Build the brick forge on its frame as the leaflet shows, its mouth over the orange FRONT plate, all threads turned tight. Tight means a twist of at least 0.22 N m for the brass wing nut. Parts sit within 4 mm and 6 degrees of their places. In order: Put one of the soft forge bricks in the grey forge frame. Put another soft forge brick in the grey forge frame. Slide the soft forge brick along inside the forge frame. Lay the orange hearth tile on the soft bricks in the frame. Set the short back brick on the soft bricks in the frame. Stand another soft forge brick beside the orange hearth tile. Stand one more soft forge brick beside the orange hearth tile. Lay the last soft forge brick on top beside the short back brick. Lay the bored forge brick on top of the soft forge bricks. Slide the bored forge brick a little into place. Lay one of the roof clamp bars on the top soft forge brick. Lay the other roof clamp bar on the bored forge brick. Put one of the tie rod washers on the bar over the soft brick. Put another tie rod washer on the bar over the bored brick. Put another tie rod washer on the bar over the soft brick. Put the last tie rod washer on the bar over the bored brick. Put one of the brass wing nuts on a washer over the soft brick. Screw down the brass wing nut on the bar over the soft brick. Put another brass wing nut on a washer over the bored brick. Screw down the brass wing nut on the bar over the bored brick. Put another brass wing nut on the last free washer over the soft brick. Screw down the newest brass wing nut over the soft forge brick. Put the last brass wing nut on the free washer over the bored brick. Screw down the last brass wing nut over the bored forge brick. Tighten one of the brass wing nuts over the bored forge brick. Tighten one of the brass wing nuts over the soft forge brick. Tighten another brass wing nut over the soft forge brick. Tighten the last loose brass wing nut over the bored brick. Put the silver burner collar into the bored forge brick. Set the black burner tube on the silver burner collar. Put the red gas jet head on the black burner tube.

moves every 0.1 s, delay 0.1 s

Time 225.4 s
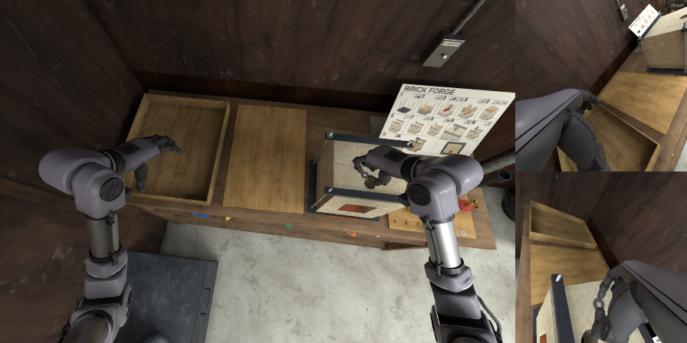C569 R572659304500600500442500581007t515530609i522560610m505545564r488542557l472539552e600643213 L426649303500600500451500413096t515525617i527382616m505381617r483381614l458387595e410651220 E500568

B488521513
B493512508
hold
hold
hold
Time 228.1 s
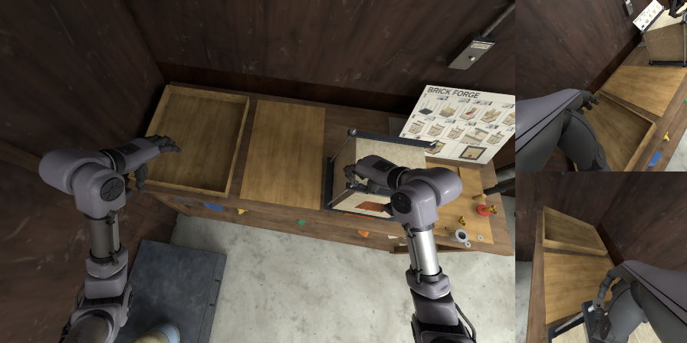C569 R571663304500600500442499581007t515529609i522559610m505545564r488542557l472539552e594645211 L430645307500600500451500413096t515525617i527382616m505381617r483381614l458387595e413647224 E500568

hold
hold
hold
R500501500
hold
R500502500499500499500t502506497
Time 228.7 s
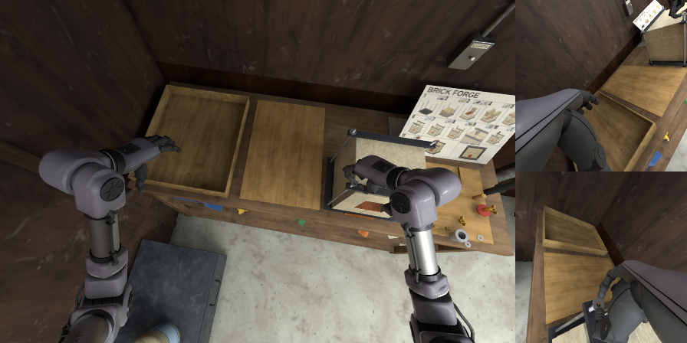C569 R571663304500600500442499581007t515529609i522559610m505545564r488542557l472539552e594645211 L430645307500600500451500413096t515525617i527382616m505381617r483381614l458387595e413647224 E500568

R500502500
R500502500500500500500
R500502499
R500503499
R500502500
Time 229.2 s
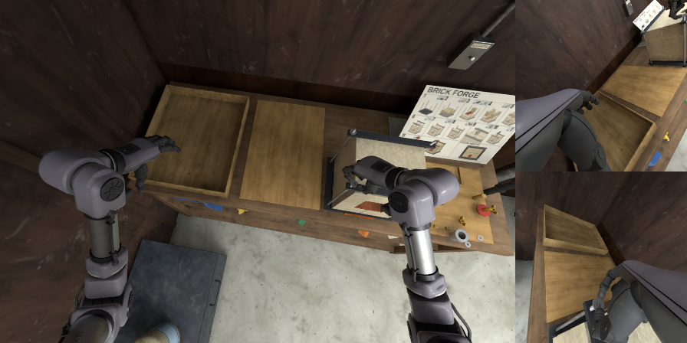C569 R571664304500600500442500581007t516529609i522560610m505545564r488542557l472539552e593645211 L430645307500600500451500413096t515525617i527382616m505381617r483381614l458387595e413647224 E500568

R500502500
R500503500
R500505500
R500505500
R500505500
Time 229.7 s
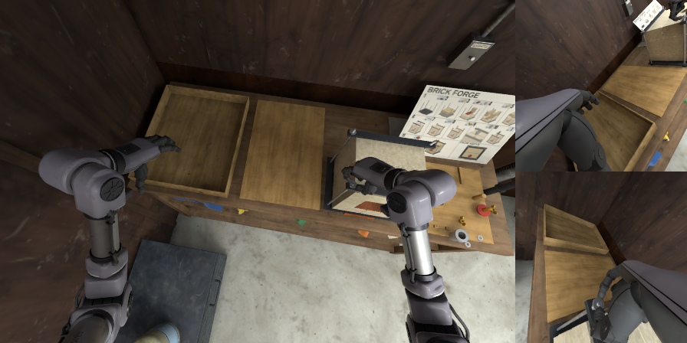C569 R571666304500600500442500581007t516530609i522560610m505545564r488542557l472539552e592646210 L430645307500600500451500413096t515525617i527382616m505381617r483381614l458387595e413647224 E500568

R500505500
R500504500
hold
R500501500
hold
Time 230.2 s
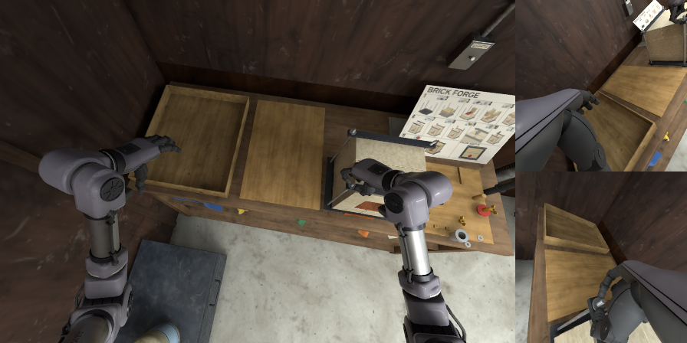C569 R571668304500600500442500581007t516530609i522560610m505545564r488542557l472539552e591646210 L430645307500600500451500413096t515525617i527382616m505381617r483381614l458387595e413647224 E500568

hold
Rt501503499i500497499
R500501500t500501500i500499500
R500500500t500499500i500501500
hold
Rt500498500i500502500
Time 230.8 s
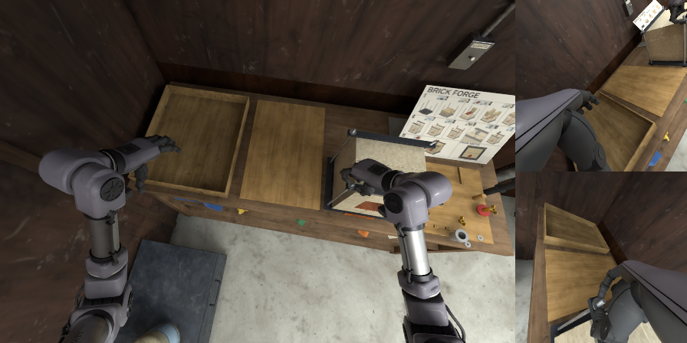C569 R571669304500600500442500581008t516529609i522560610m505545564r488542557l472539552e591647210 L430645307500600500451500413096t515525617i527382616m505381617r483381614l458387595e413647224 E500568

R500496500t500496500i501505500m500499504r500499503l500499503
R500485500t500493501i501508500m500500506r500499505l500499505
R500474500t500495500i501508500m500500506r500499505
R500471501t500498499m500500506r500499505l500499504
R500476500i500502500m500499504r500499504
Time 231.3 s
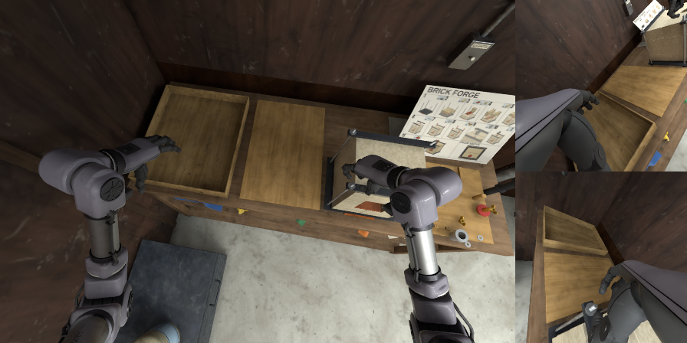C569 R571661304500600500442500581018t516523609i523569610m505544570r489541562l473538557e594645212 L430645307500600500451500413096t515525617i527382616m505381617r483381614l458387595e413647224 E500568

R500486500
Rm500500501l500500501
R500500500m500500501r500500501
hold
B500499499
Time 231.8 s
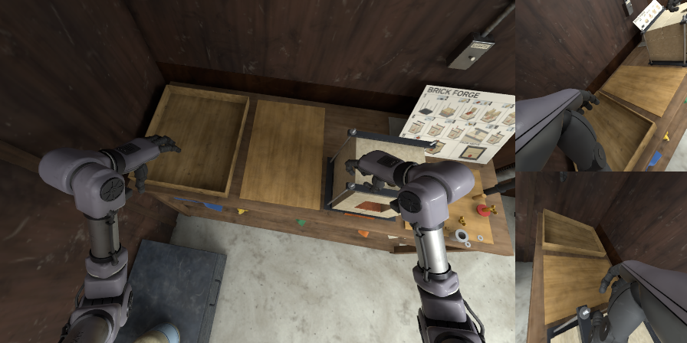C569 R571656304500600500442500581018t516523608i523570610m505543574r489540566l473537559e598643214 L430645307500600500451500413096t515525617i527382616m505381617r483381614l458387595e413647224 E500568

B502494494
B505484484
B509473472
B512462461
B514453452
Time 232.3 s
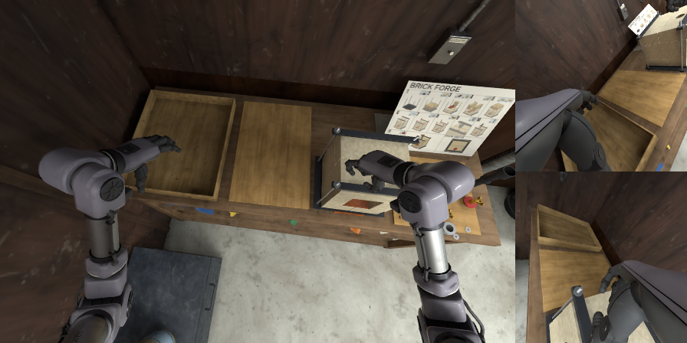C568 R576655306500600500444500583018t516523608i523570610m505543574r489540566l473538559e598642216 L434645311500600500449500414096t515525617i527382616m505381617r483381614l458387595e414647227 E500568

B516446444
B517442440
B517439437
B517438436
B517440438
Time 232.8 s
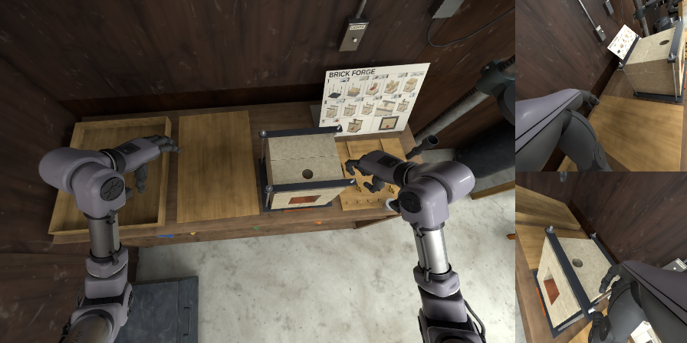C568 R580653305500600500444500583018t516523608i523570610m505543574r489540566l473538559e601640215 L439642312500600500448500415096t515525617i527382616m505381617r483381614l458387595e416644227 E500568

B516444442
B515449446
B513456454
B510465464
B507476475
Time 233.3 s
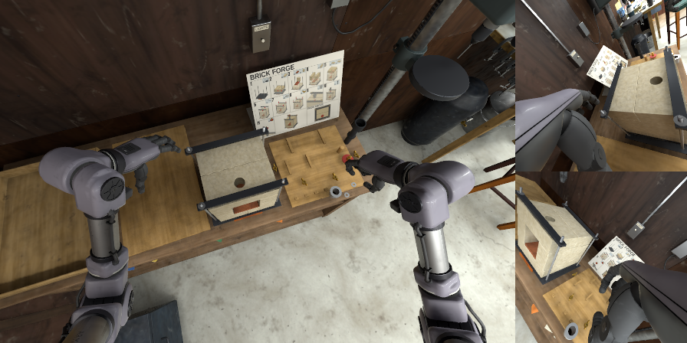C569 R570658303500600500443500582018t516523608i523570610m505543574r489540566l473538559e596645212 L428648307499600500450500414096t515525617i527382616m505381617r483381614l458387595e411650224 E500568

B504487486
hold
hold
hold
hold
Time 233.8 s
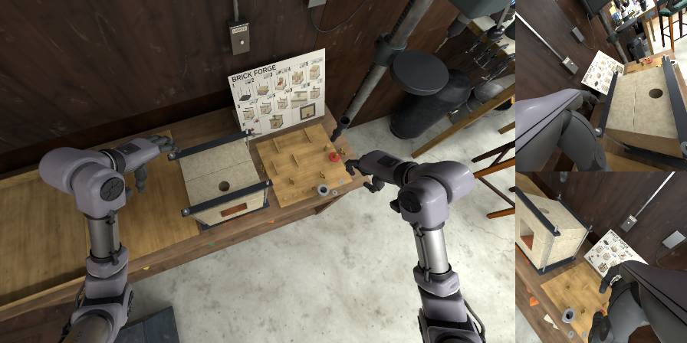C568 R577654305500600500443500582018t516523608i523570610m505543574r489540566l473538559e603641214 L436643310499600500449500414096t515525617i527382616m505381617r483381614l458387595e418645228 E500568

hold
hold
R505511507500502500500
R511523514500504500500
R516532519500506500500
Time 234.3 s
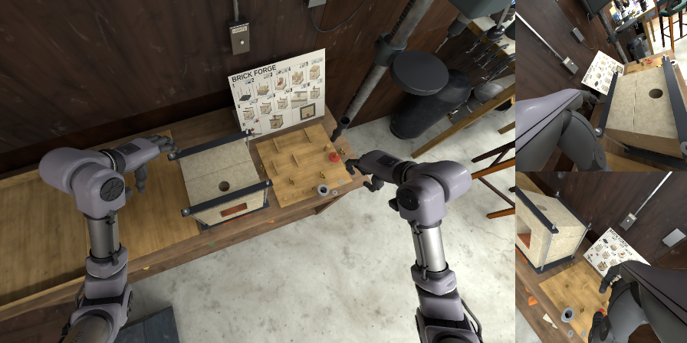C568 R579657307500600500445500583018t516523608i523570610m505543574r489540566l473538559e602641215 L436643310500600500449500414096t515525617i527382616m505381617r483381614l458387595e418645228 E500568

R519536522500507500500
R520538524501507500500
R520539525501507499500
R520539524501507499500
R519539524501507499500
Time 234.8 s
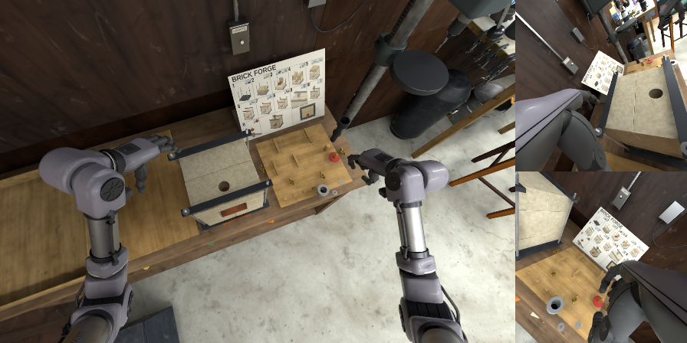C568 R589677320499600499456500590018t516523608i523570610m505543574r489540566l473538559e595644219 L436643310500600500449500414096t515525617i527382616m505381617r483381614l458387595e418645228 E500568

R519540522501507499500
R516542519501506500500
R512545514500504499500
R508548510500503499500
R505549506501502499500
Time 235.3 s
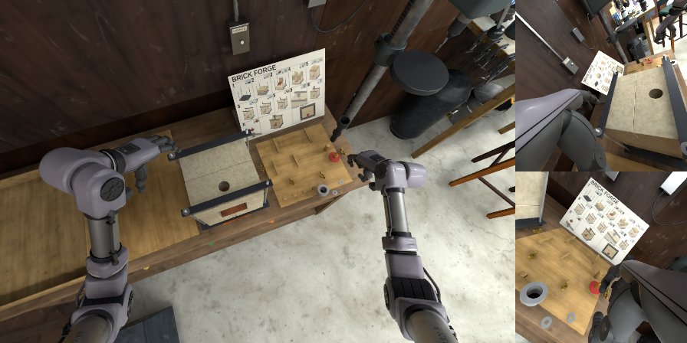C568 R598701330499600499465501594018t516523608i523570610m505543574r489540566l473538559e589644229 L436643310500600500449500414096t515525617i527382616m505381617r483381614l458387595e418645228 E500568

R502547502
R501539500
R500528500
R501516500
R500508500
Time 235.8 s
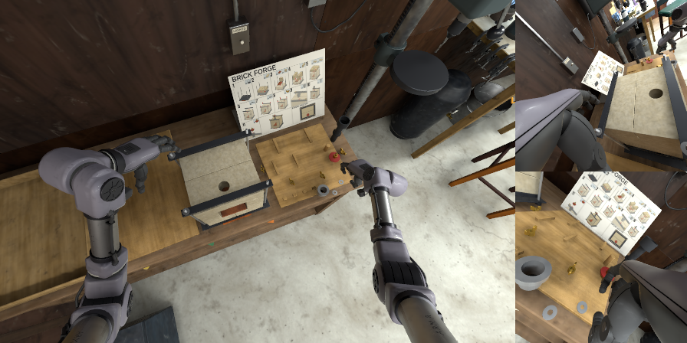C568 R599722330500600500466500594018t516523608i523570610m505543574r489540566l473538559e584643238 L436643310500600500449500414096t515525617i527382616m505381617r483381614l458387595e418645228 E500568

R500503500
hold
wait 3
R499500500
hold
R499500500
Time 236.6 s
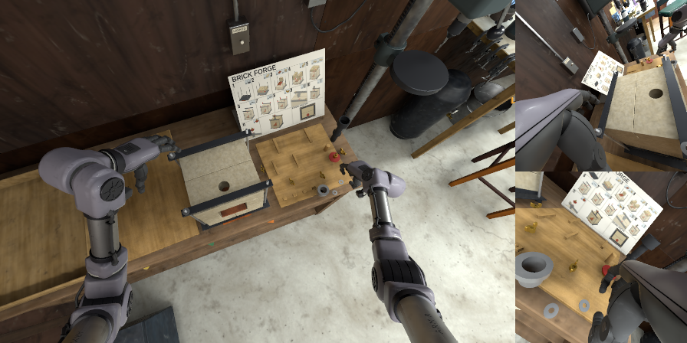C568 R598723330500600500466500594018t516523608i523570610m505543574r489540566l473538559e583643239 L436643310500600500449500414096t515525617i527382616m505381617r483381614l458387595e418645228 E500568

hold
hold
R495509499
R490517498
R492518498
R498516498
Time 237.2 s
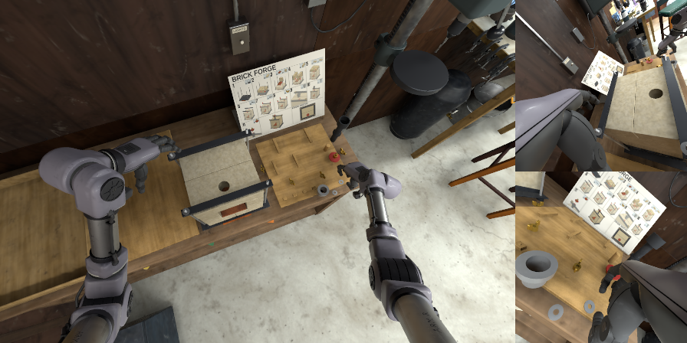C568 R596727330500600500466500594018t516523608i523570610m505543574r489540566l473538559e581643240 L436643310500600500449500414096t515525617i527382616m505381617r483381614l458387595e418645228 E500568

R500511500
R499507500
R500503500
hold
hold
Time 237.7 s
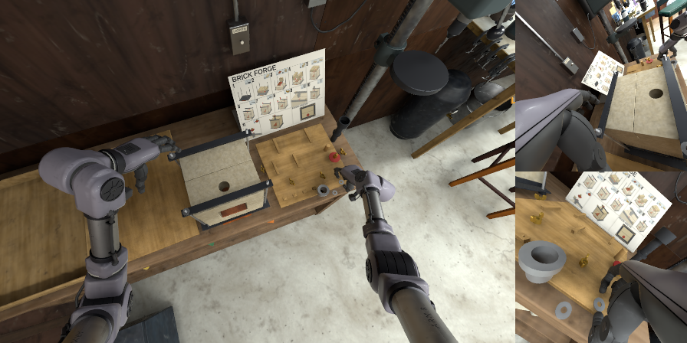C568 R595732330500600500466500594018t516523608i523569609m505543574r489540566l473538559e580642244 L436643310500600500449500414096t515525617i527382616m505381617r483381614l458387595e418645228 E500568

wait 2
R500502499
hold
Rt500501500i500499500
Rt500505500i500496500
hold
Ri500496501
Ri500496501
R500502500i500496501
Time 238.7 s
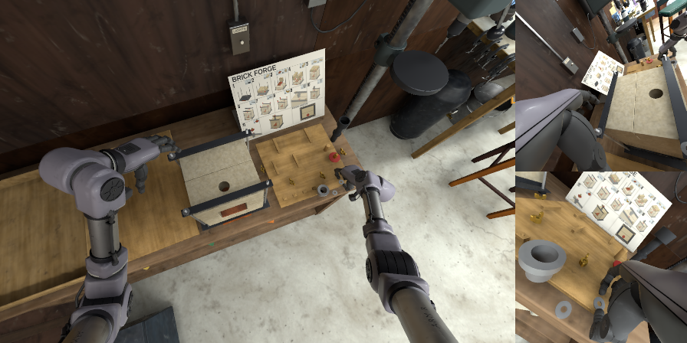C568 R595732330500600500466500594011t516528608i523565609m505543574r489540566l473538559e580642244 L436643310500600500449500414096t515525617i527382616m505381617r483381614l458387595e418645228 E500568

Rt500501500i500496500
Rt500503500i500496500
Ri500496500
Rt500501501i500498501
Rt500501499i500499499m500500499r500500499
Rt500503499i500497498m500500497r500500497l500500498
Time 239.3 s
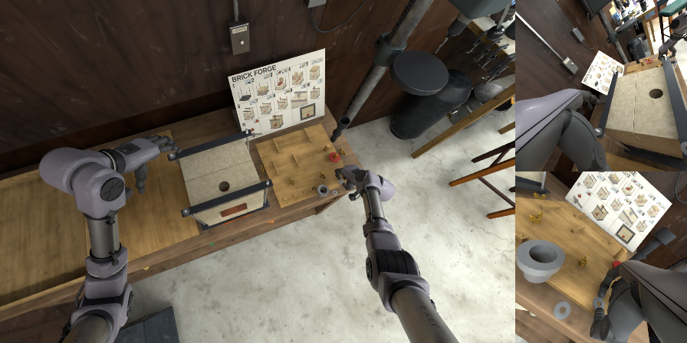C568 R595732330500600500466500594008t516529608i522560610m505543574r489540566l473538559e580641244 L436643310500600500449500414096t515525617i527382616m505381617r483381614l458387595e418645228 E500568

R499502498
Rt500504499i500496499m500500497r500500497l500500497
Rm500500497r500500497
hold
Rm500500497r500500497l500500498
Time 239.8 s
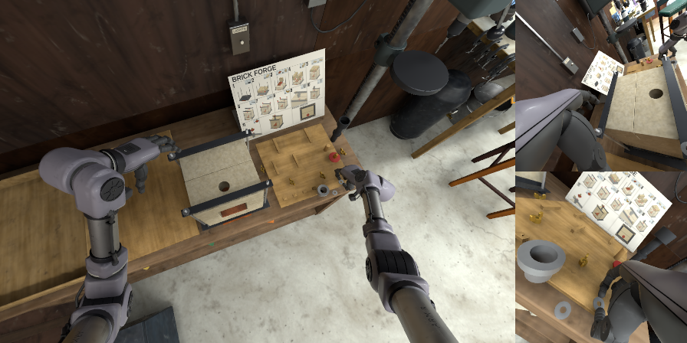C568 R595732330500600500466500594007t515529608i522560609m505544570r489540562l473538556e580642244 L436643310500600500449500414096t515525617i527382616m505381617r483381614l458387595e418645228 E500568

hold
R500498499m500500497r500501498l500500498
R500492499
R500479500
R499468502m500501498r500501499l500501499
R499457504500499500500
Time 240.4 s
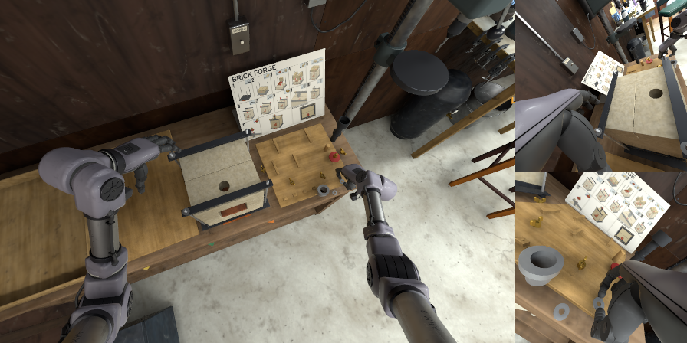C568 R595728330500600500466500594007t515529608i522560609m505544566r488541559l473537554e581643240 L436643310500600500449500414096t515525617i527382616m505381617r483381614l458387595e418645228 E500568

R499449507500497500500
R499448509500496500500
R497448513500495501500t501505499i499495498r500501499l500501499
R496449516499493501500
R496448520499492500500
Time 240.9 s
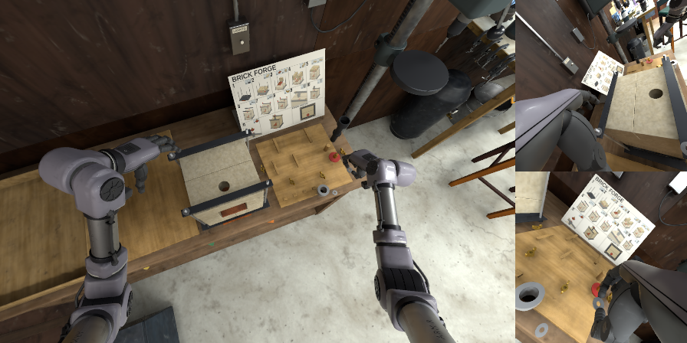C568 R594702334500600500461500592008t515529608i522560609m505545564r488542558l473539553e585644235 L436643310500600500449500414096t515525617i527382616m505381617r483381614l458387595e418645228 E500568

R495451523500491500500
R495452525500489501500
R495453527499489501500
R494454528499489500500
R493455528500488500500
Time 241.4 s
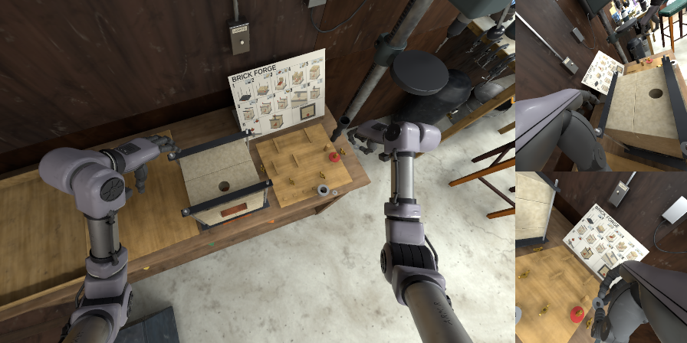C568 R592674346500600500445500584007t515529609i522560610m505545564r488543557l472539552e587636250 L436643310500600500449500414096t515525617i527382616m505381617r483381614l458387595e418645228 E500568

R494457527500489500500
R495464523500491500500
R496475516500493501500
R498487508
R500495503500499500500
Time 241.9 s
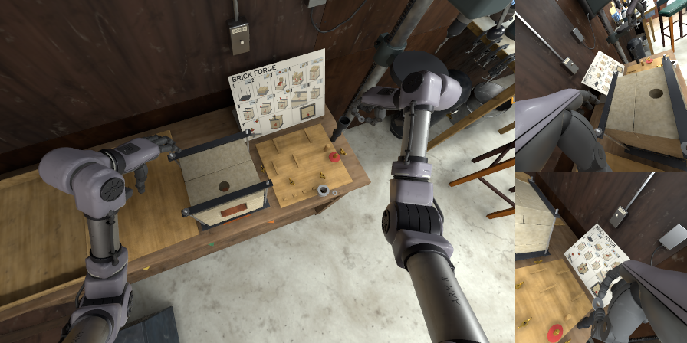C568 R589654359500600500430500572007t515529609i522560610m505545564r488543557l472539552e585621269 L436643310500600500449500414096t515525617i527382616m505381617r483381614l458387595e418645228 E500568

hold
R500500500
B499501501
B497507510
Rt503505498 B492518525
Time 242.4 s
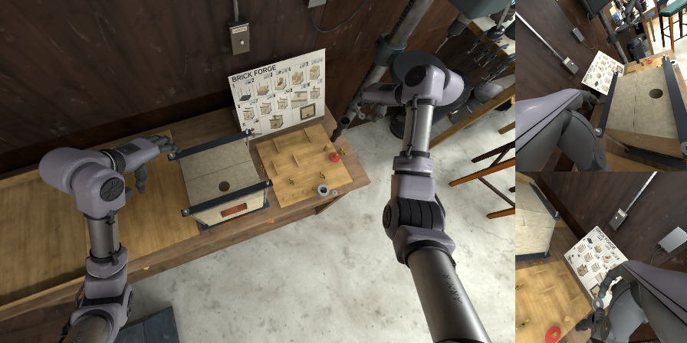C568 R589653360500600500430500571007t515529609i522560610m505545564r488543557l472539552e584620270 L436643310500600500449500414096t515525617i527382616m505381617r483381614l458387595e418645227 E500568

B486529541
B480538554
B477543562
B476545565
B477544564
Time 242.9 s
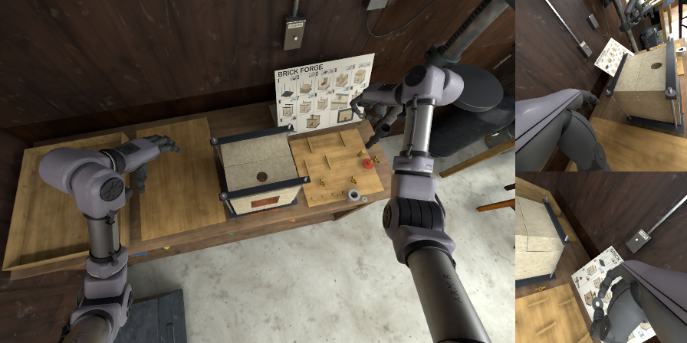C568 R575651364500600500428500569008t516529609i522560610m505545564r488543557l472539552e573618273 L424642310500600500452500412096t515525617i527382616m505381617r483381614l458387595e408644226 E500568

B480538554
B484530543
B490519527
B497507511
hold
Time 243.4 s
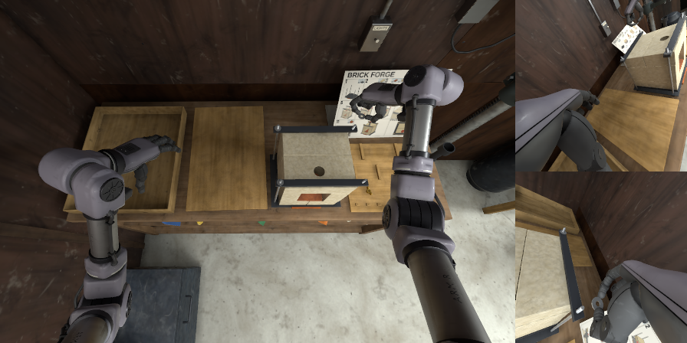C568 R582653358500600499429500571008t516529609i522560610m505545564r488543557l472539552e578619268 L429643308500600500450500414096t515525617i527382616m505381617r483381614l458387595e412645225 E500568

hold
hold
hold
hold
R503510500
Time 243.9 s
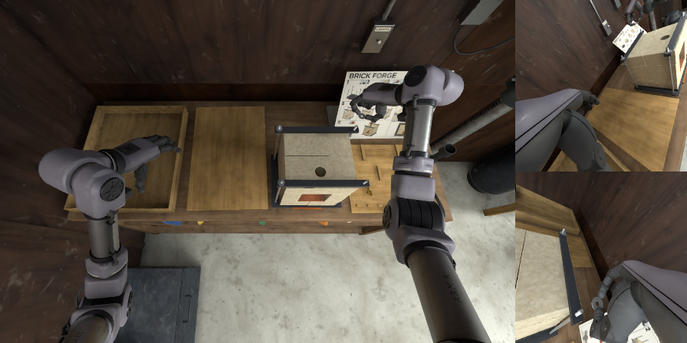C568 R584652358500600500430500571008t516529609i522560610m505545564r488543557l472539552e579619268 L431643309500600500449500414096t515525617i527382616m505381617r483381614l458387595e413645226 E500568

R505519500
R503517500
R501508500
R500503500
hold
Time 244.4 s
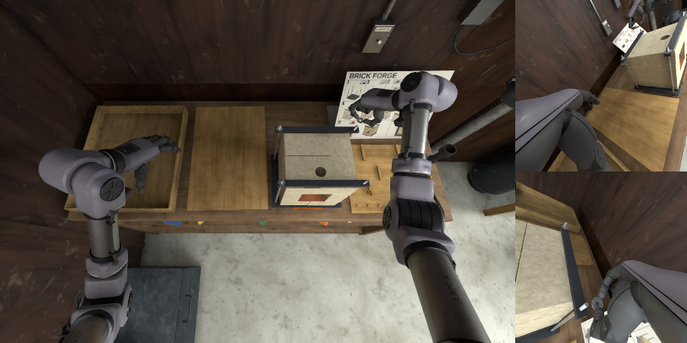C568 R585658358499600500430500571008t516529609i522560610m505545564r488543557l472539552e580620268 L431643309500600500449500414096t515525617i527382616m505381617r483381614l458387595e413645226 E500568

Rt500505498
hold
hold
hold
hold
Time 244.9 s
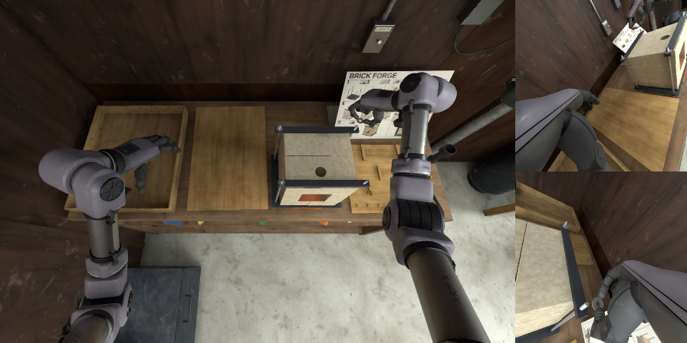C568 R585659358500600500430500571008t515529609i522560610m505545564r488543557l472539552e580620268 L431643309500600500449500414096t515525617i527382616m505381617r483381614l458387595e413645226 E500568

R501500500
R502500500
hold
hold
hold
R497502496
